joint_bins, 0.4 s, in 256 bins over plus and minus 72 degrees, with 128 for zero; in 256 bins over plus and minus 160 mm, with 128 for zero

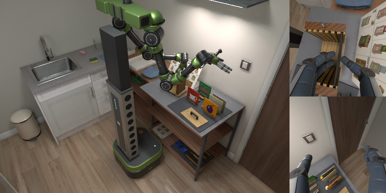R joints 56 10 133 57 -94 77, 472 -559 559, 71 -50 -50, -57 -82 0, 126, tips 0 -75 146, 12 74 147, -12 74 147. L joints -35 30 56 -36 -76 -138, 562 -18 196, -20 32 -93, 97 17 -15, 14, tips 0 16 145, 12 -15 147, -12 -15 147. Torso joints 842. Base. Camera -748 -1258 1331, 45 64 -63, 80 -60 -4

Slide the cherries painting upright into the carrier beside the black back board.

128 128 128 128 128 128 255 128 128 128 128 128 128 128 128 128 133 122 146 135 115 134 27 128 128 128 128 128 128 128 128 128 128 128 128 128
